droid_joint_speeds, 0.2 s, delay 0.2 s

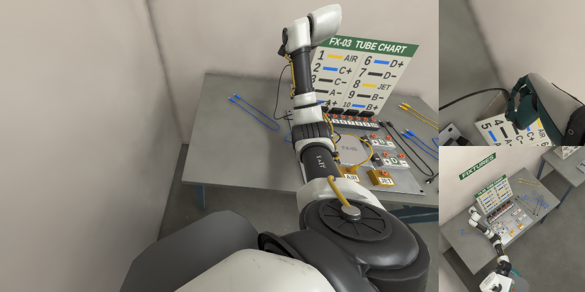R joints 56 46 84 14 -93 -13, 537 -627 175, -12 -47 -87, 97 -24 0, 2, tips 18 34 106, 20 57 108, 6 46 62, -10 44 56, -22 42 50. Torso joints 208. Base. Head -27 48. Camera 142 -41 486, 46 -30 -84, -45 -89 7

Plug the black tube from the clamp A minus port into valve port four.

[-0.02, 0.02, 0.03, 0.03, -0.01, 0.02, 1.00, 0.000, 0.000, 0.000, 0.000, 0.000, 0.000, 0.000, -0.005, 0.005, 0.000, 0.000, 0.000, 0.000, 0.000, 0.000, 0.000, -0.012, 0.001, -0.07, 0.00, 0.00]
